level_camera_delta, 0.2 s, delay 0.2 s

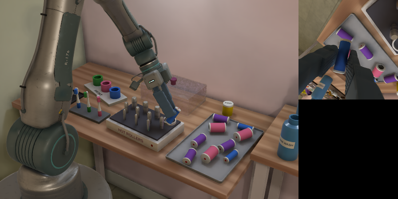R 63 631 996, 43 85 -31, 18 26 95, 20. Base. Camera 780, -1 51 86, 100 2 0

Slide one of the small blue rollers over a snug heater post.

R468497526502520470480 B500500500
